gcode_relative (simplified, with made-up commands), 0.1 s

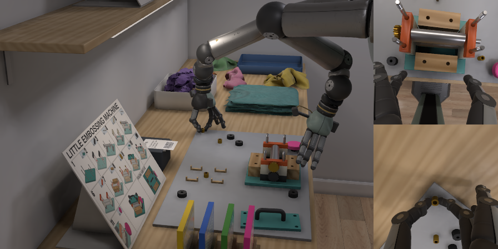R 674 -324 26, 0 0 -100, -72 -69 0, 10, tips 0 -16 144, 23 85 142, 0 11 146, -23 82 143. L 295 0 93, 36 0 -93, 3 -100 1, 118, tips 0 68 145, 23 -101 131, 0 -67 147, -23 -102 129. Base. Camera 337 1568 765, 19 -92 -35, -98 -21 -1

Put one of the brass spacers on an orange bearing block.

T1 G91 G1 X0.0 Y0.0 Z0.0 A0.0 B0.0 C0.0 S0.0
T2 G91 G1 X0.0 Y0.0 Z0.0 A0.0 B0.0 C0.0 S118.1
